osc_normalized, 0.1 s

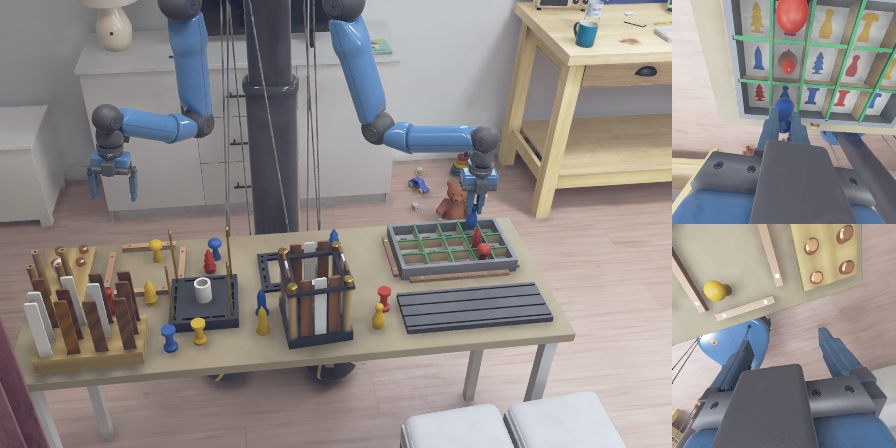R 312 -410 162, 8 -7 -99, 0 -100 7, 94. L 311 586 110, 0 0 -100, 0 -100 0, 17. Base. Camera 1901 137 1226, -81 3 -59, 3 100 1

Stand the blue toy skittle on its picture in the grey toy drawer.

[0.000, 0.000, 0.000, 0.000, 0.000, 0.000, -1.00, 0.001, 0.002, -0.059, 0.000, 0.000, 0.000, 1.00, 0.000, 0.000, 0.000]
